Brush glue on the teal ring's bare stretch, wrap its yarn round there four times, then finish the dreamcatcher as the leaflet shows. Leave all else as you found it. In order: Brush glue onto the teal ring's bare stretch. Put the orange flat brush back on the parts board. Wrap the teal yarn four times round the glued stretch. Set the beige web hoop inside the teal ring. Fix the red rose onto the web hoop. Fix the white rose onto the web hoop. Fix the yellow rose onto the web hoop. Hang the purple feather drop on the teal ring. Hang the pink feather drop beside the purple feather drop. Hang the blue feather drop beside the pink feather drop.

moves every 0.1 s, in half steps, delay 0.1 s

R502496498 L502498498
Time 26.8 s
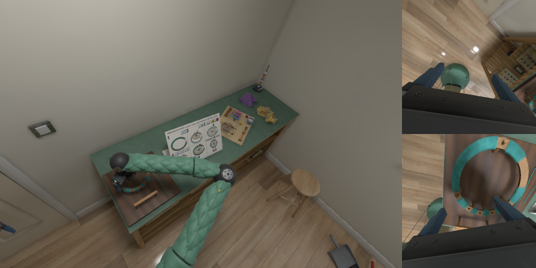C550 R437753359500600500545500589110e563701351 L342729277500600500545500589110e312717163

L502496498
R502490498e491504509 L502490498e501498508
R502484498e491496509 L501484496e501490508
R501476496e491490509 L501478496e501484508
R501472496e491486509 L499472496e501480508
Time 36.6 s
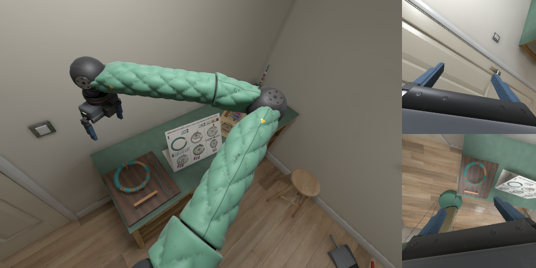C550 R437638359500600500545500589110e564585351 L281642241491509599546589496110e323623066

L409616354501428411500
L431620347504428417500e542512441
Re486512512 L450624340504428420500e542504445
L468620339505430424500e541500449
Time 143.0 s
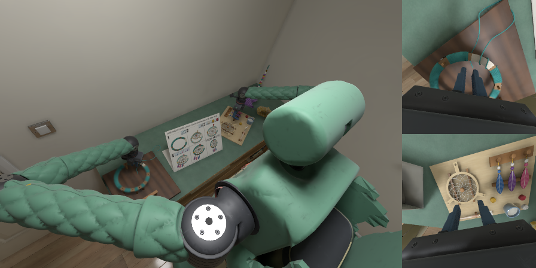C550 R608746511500600499548501588040e704633451 L439761390500600500599500487015e391641292

L502504494500472500500
L502506494500468500500
L502506494500466500500
L502504494500466500500
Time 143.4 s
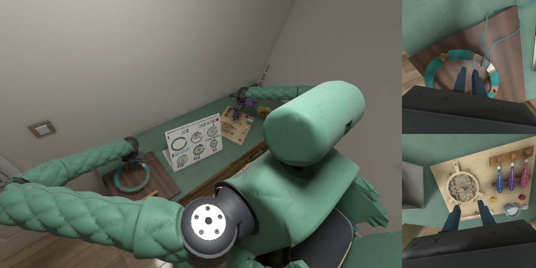C550 R608746511500600499548501588040e705633451 L439762390500600500600500508015e391643291

L502504494500466500500e502512504
L503508492502466501500
L502520494502470501500
L502534494501476498500
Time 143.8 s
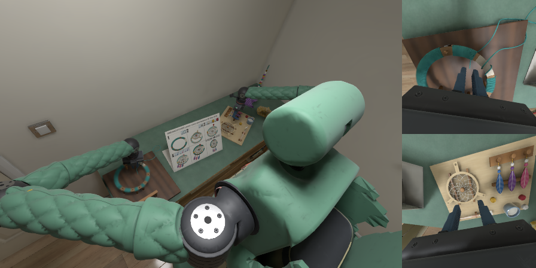C550 R608746511500600499548501588040e705633451 L440764389500600500594500533015e391646290

L501550496e510530523
L500556497500496500500
L501546498
L500532497
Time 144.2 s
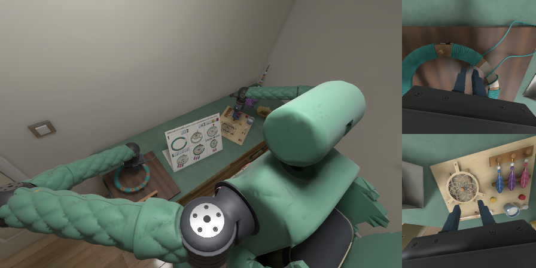C550 R608746511500600499548501588040e705633451 L440774389500600500590500544015e393652292

L500518497
L501512496
L501506496
hold
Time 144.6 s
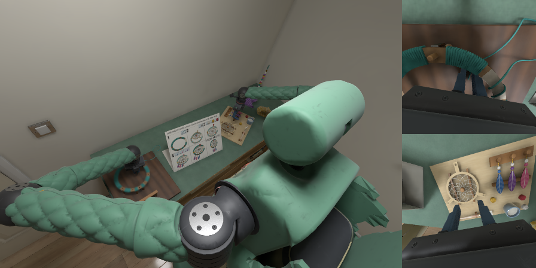C550 R608746511500600499548501588040e705633451 L440780389500600500590500544015e394655293

hold
L498500499500500500497
hold
L500500500500500500496
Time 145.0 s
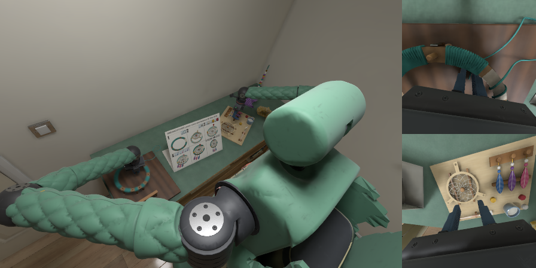C550 R608746511500600499548501588040e704633451 L440780388500600500590500544015e394655293

hold
L500500497500500500497
hold
L500500497502500501497
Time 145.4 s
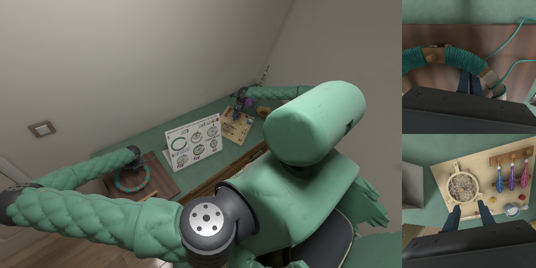C550 R608746511500600499548501588040e704633451 L440780389500600500590500544005e394655293

hold
hold
hold
L500466497
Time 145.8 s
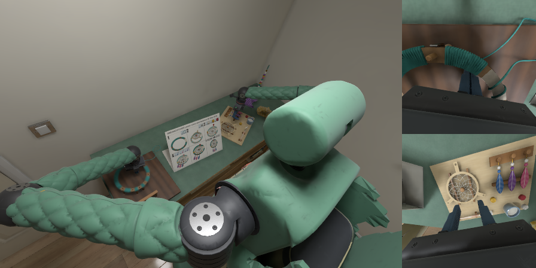C550 R608746511500600499548501588040e704633451 L440780389500600500590500544001e394655293

L500428497500500500508e491466495
L500402497e486446489
L502398497498502499500e490448497
L508396509493508502508
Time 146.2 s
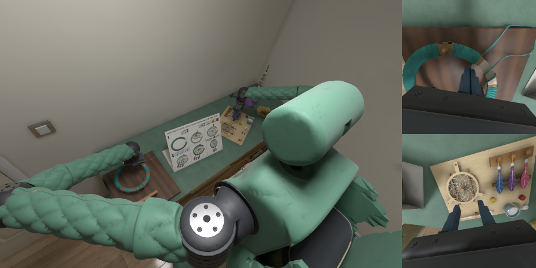C550 R608746511500600499548501588040e705633451 L440767389500600500590500544002e391648290

L514398518488516509500
L519412527483522512500
L523424533479526514500e514454594
L523430535478526516500e519450603
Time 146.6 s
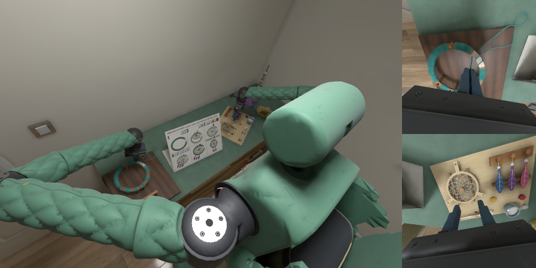C550 R608746511500600499548501588040e705633451 L443746392494600493594508534002e391637296

L523430535478526516500
L524432534478528516500
L523438533479528517500
L523440536479528517500
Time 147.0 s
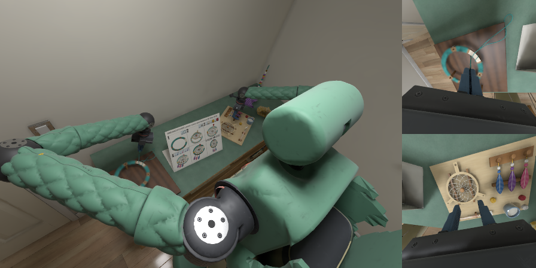C550 R608746511500600499548501588040e705633450 L448731401480596480597523511002e395627315

L522446534479526514500
L522448534479526514500e546462594
L523450536481526515500
L524450538481526515500
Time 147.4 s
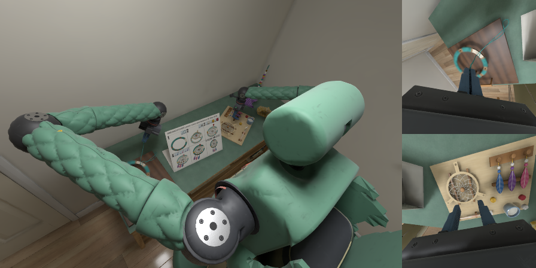C550 R608746511500600499548501588040e705633450 L453719409464589471593534487002e403618333

L522450537478528516500
L523450535478528516500
L523454535481528515500e563468582
L522456537481526515500e573442582
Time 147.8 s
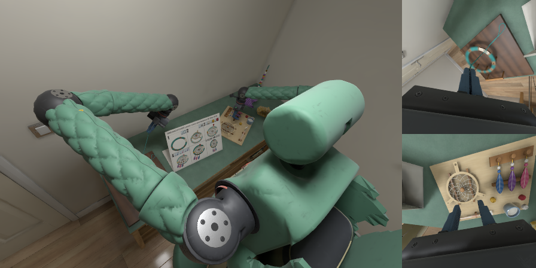C550 R608746511500600499548501588040e705633450 L458709418448578466584540462002e413610349

L522454540481526515500e585436586
L524454538481528515500e576456571
L524454538481528515500e571466562
L524458538479528514500e587452567
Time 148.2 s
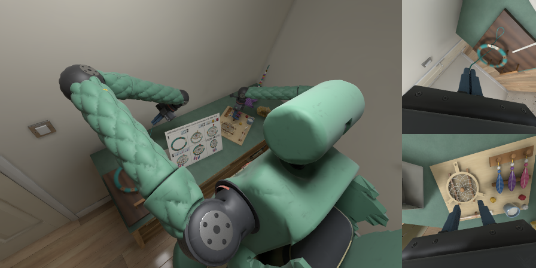C550 R608746511500600499548501588040e705633450 L463700427432566468569541440002e428596364

L522456540481526515500e594448565
L524456541481526515500e586464556
L525458540479528514500
L525458540481528515500
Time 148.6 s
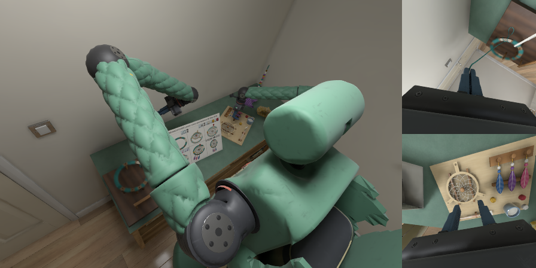C550 R608746511500600499548501588040e705633450 L469691437420553473550537422002e445585375

L524458541481528515500
L524458541481526515500
L525458542479528517500
L525456542479528517500
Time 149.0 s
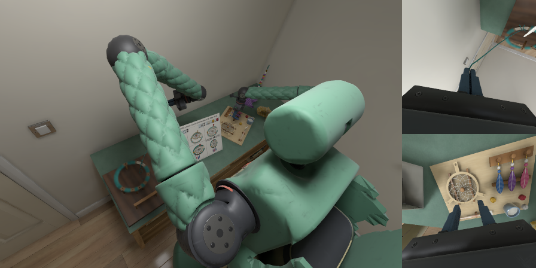C550 R608746511500600499548501588040e705633450 L474682447410540484529528408002e457579382

L527458541481528515500e569482528
L528458542479528514500e569480525
L527458541479526514500e560490524
L525458542481526515500e545500520
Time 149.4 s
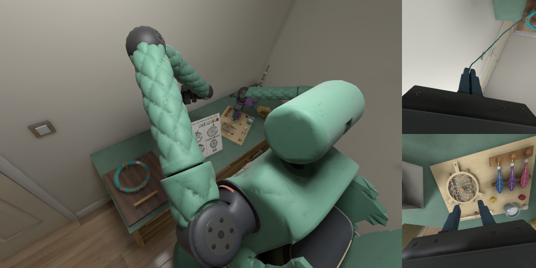C550 R608746511500600499548501588040e705633450 L480674457404527498506514401002e471572386

L525460542481528515500
L527460544481528515500
L527458544482526514500
L524464534484520511500
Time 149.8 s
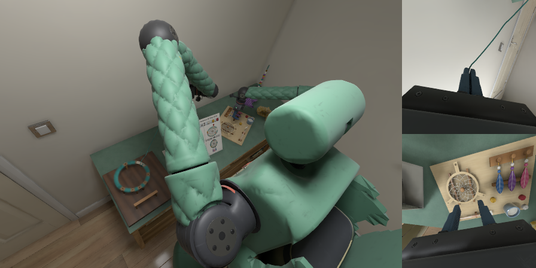C550 R608746511500600499548501588040e705633451 L486665467403517514485498401002e480567388

L519468525490514507500
L514472518495510504500
L509476515
hold
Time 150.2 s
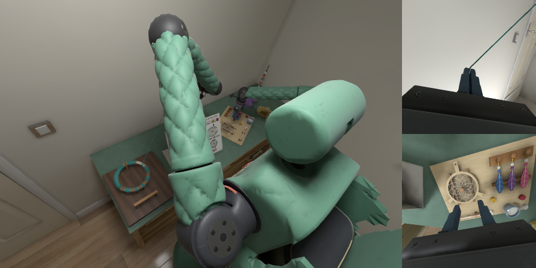C550 R608746511500600499548501588040e705633451 L490659474404513524474489404002e485563387

L500492500
hold
hold
L502496497
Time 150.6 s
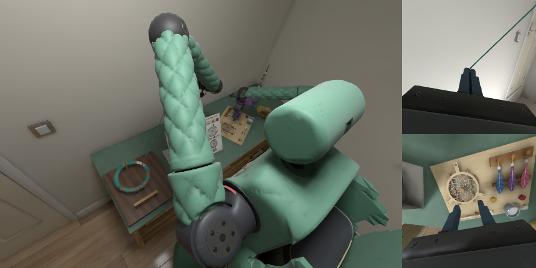C550 R608746511500600499548501588040e705633451 L491657475404513525474488404002e486562387

hold
hold
L502490501
L502486504
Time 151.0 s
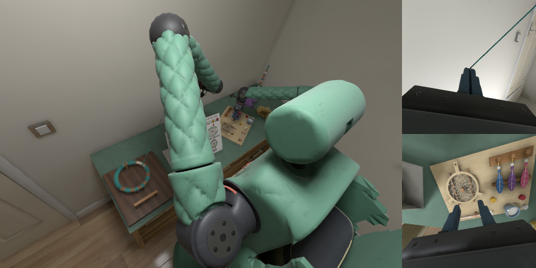C550 R608746511500600499548501588040e705633450 L491657476404513525474489404002e486562387

L503488502
hold
hold
hold
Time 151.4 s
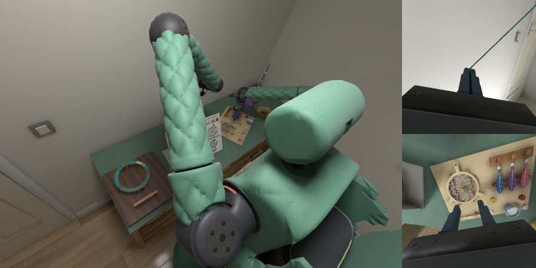C550 R608746511500600499548501588040e705633451 L491656476404514524474488404002e486562387

hold
hold
hold
hold
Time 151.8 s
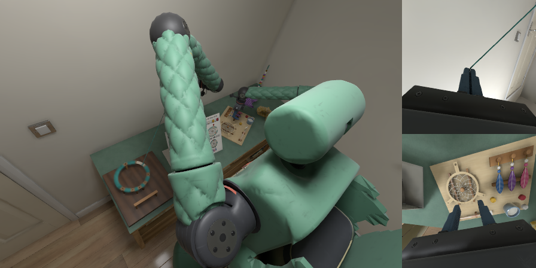C550 R608746511500600499548501588040e705633450 L492656477404513524474489404002e487562387

hold
L496518489504490495500e510534520
L495544481507478490500
L493562477507472488500
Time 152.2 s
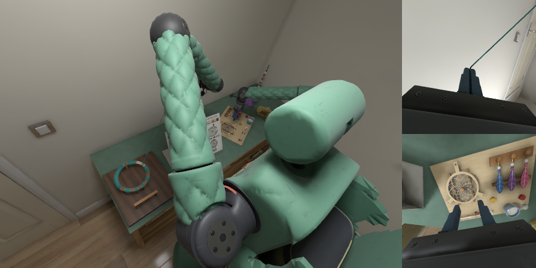C550 R608746511500600499548501588040e705633451 L491657476404515522477490403002e487563388

L490568474507468485500
L488572473508466483500
L491570473509468485500e485588526
L494568472509468485500e487586523
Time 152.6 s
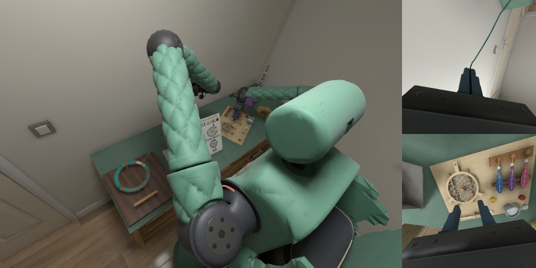C550 R608746511500600499548501588040e704633451 L490672472403524500499497400002e481578393

L495570471508466483500e487586520
L494570472508466483500e485586516
L494570475509468485500e485586513
L494570475509468485500e481584508
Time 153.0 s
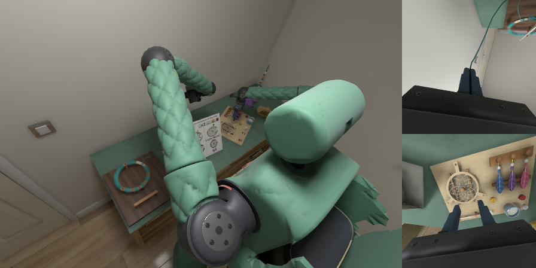C550 R608746511500600499548501588040e705633450 L488688467409536478524502403002e476593395

L497570475509468482500e484582508
L495570474508468483500
L492572474508466483500
L489576471509466485500
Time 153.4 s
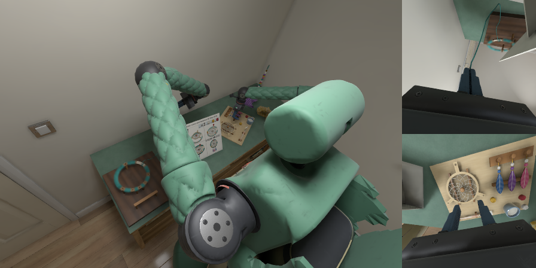C550 R608746511500600499548501588040e705633450 L487704462422549460547504412002e469607395

L483580467508466486500e479582494
L472584461505466486500e477580490
L463584456504468488500
L454580452503474492500
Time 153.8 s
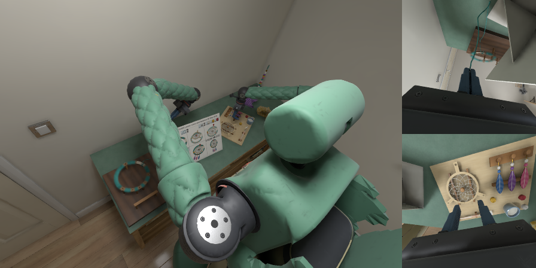C550 R608746511500600499548501588040e705633450 L483722455441559445569502428002e460622392

L442574450502478497500
L433568446500484500500e473558479
L429562445497488500500e477548480
L429556448496490502500e480548480
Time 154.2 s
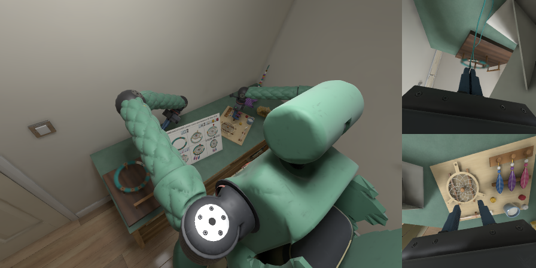C550 R608746511500600499548501588040e705633450 L471740445453561436580500440002e449634385

L429558445495490504500e481552478
L431556442495488504500e483552479
L434556439494486505500e487552480
L437556434492482504500e487558477
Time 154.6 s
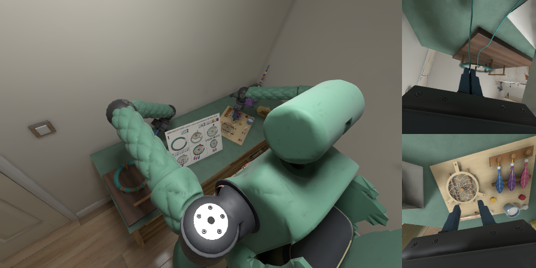C550 R608746511500600499548501588040e705633450 L456753434457557430585499447002e442642378

L442554430492480504500e487560475
L445556424491476505500e488562470
L451554419489474504500e491562473
L461548419489474504500e489562469
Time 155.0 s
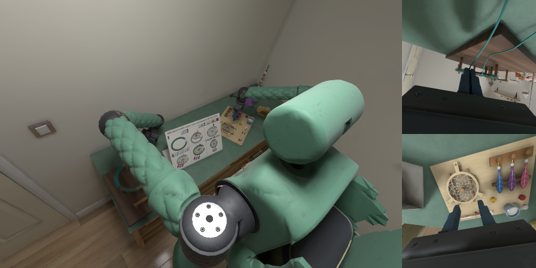C550 R608746511500600499548501588040e705633450 L443766419467551420592499461002e435652371

L473542421489474504500e490558467
L489530426492476504500e489546471
L508518433494480501500e488530476
L517508442496486499500
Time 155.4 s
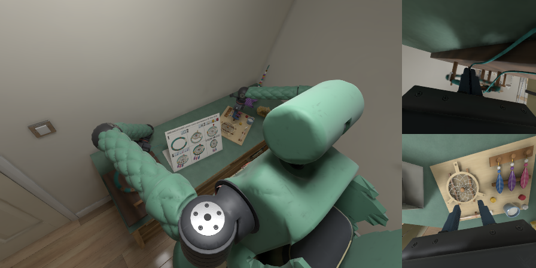C550 R608746511500600499548501588040e705633450 L437775402482544412598500480002e429661362

L517502448497490500500
L518500451497490500500
L516500457497490500514
L510498475500494500513
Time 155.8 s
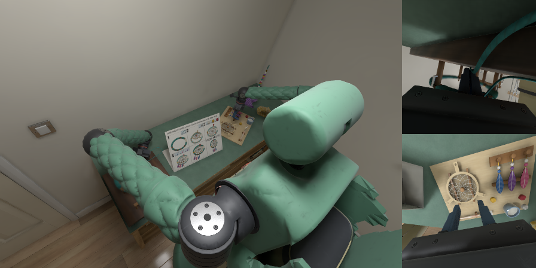C550 R608746511500600499548501588040e705633450 L441777391490541410599500489002e424662355

hold
L500496497
hold
hold
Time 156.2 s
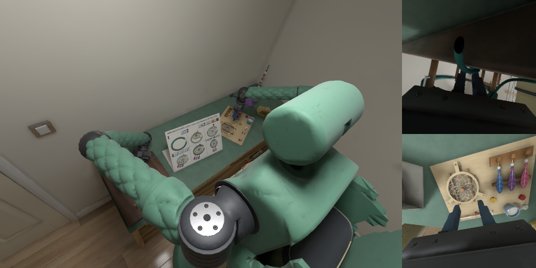C550 R608746511500600499548501588040e705633450 L442777388492541409600500491015e422662353

hold
hold
hold
L501498498
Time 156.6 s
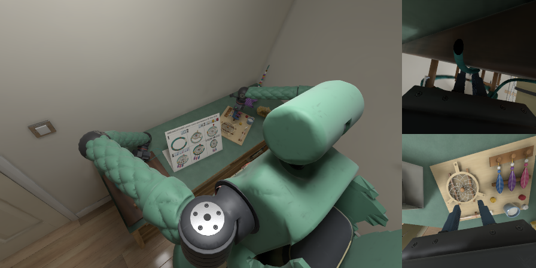C550 R608746511500600499548501588040e705633450 L442777388492541409600500491015e422662353

L500498500
hold
hold
hold
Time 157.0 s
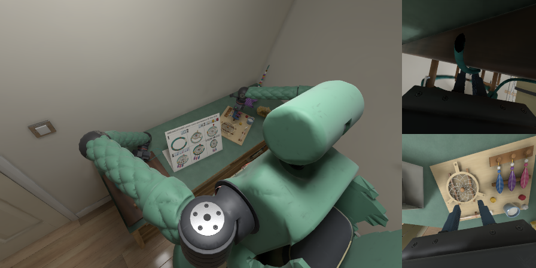C550 R608746511500600499548501588040e705633450 L442777388492541409600500491015e422662353

hold
hold
hold
hold
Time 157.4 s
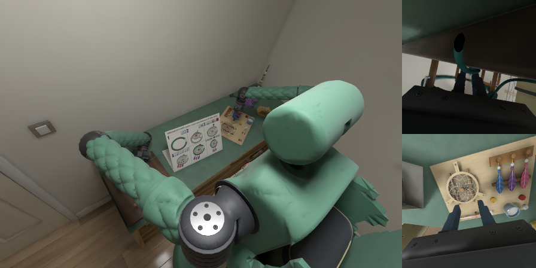C550 R608746511500600499548501588040e705633450 L442777388492541409600500491015e422662353

L504484528503500500500e525502530
L505470559506500499500e534494541
L507458573513500500500e528486539
L507458566518500499500e516478528
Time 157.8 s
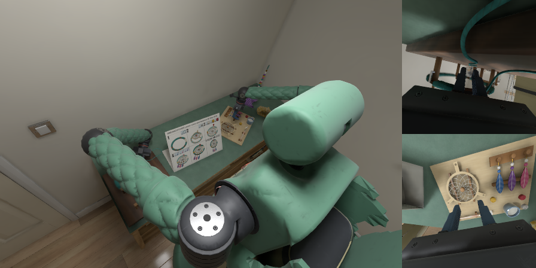C550 R608746511500600499548501588040e705633450 L442774395492543410600500491015e424660357

L503458542527500498500
L499460517535500497500
L497464500538498497500
L498466496536498495500
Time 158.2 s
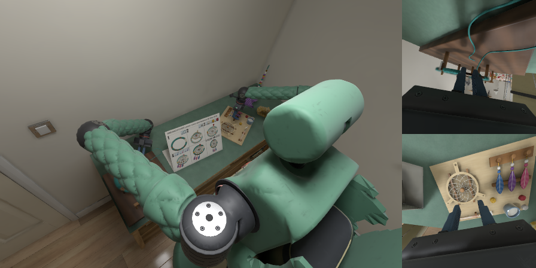C550 R608746511500600499548501588040e705633450 L443765405493559420600500491015e420650355

L499474492535500497500
L499482489537500498500e463468454
L500492480536500495500
L498494473536500495500
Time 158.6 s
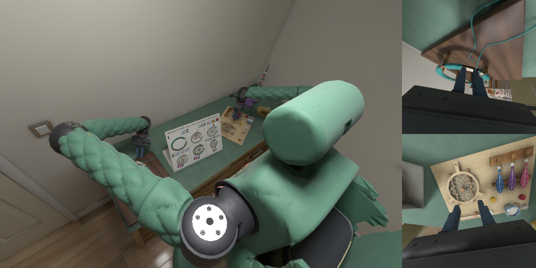C550 R608746511500600499548501588040e705633450 L443760404494579439600500491015e409640342

L497498468538498496500
L497502468538498496500
L496502466538500496500
L497500468536500495500e470496421
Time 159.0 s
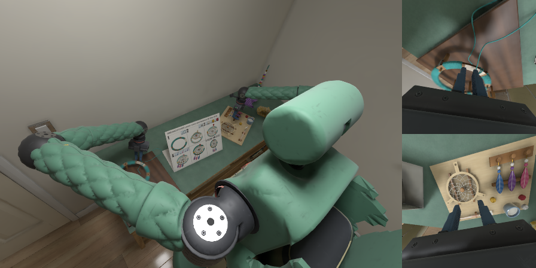C550 R608746511500600499548501588040e705633450 L443760399497593464600500492015e399636324

L497500468536500495500e475496425
L498500470535500497500e479506426
L500500474530500498500e485510438
L499498482520500497500e490510454
